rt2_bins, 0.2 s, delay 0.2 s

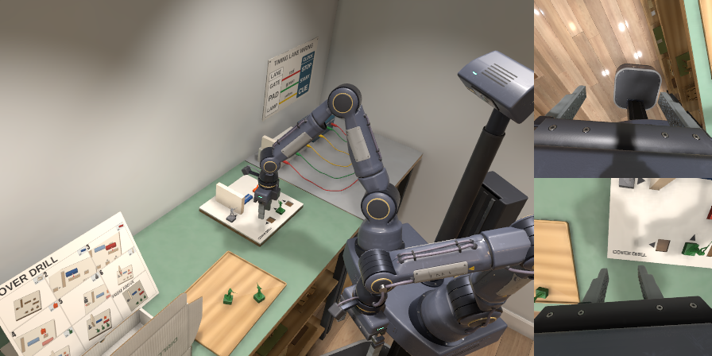R 324 -470 141, -1 0 -100, -76 -65 0, 44. L 408 179 321, 0 0 -100, 0 -100 0, 110. Base. Camera 941 639 1236, -39 -70 -60, -90 42 10

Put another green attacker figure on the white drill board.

0 157 150 122 128 129 139 153 128 128 128 128 128 128 0 128 128 128
